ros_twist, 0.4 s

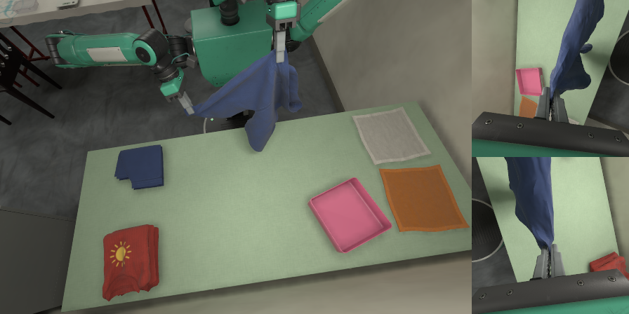R 464 -188 380, 34 25 -91, 94 -9 32, 3. L 461 93 535, 42 0 -91, -91 1 -42, 4. Base. Camera 916 -61 947, -41 0 -91, 14 99 -6

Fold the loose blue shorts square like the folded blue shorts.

right_twist: {linear: {x: 0.000, y: 0.000, z: 0.000}, angular: {x: 0.00, y: 0.00, z: 0.00}}
right_gripper: {position: 0.000}
left_twist: {linear: {x: 0.000, y: 0.000, z: 0.000}, angular: {x: 0.00, y: 0.00, z: 0.00}}
left_gripper: {position: 0.006}
cmd_vel: {linear: {x: 0.000, y: 0.000}, angular: {z: 0.000}}
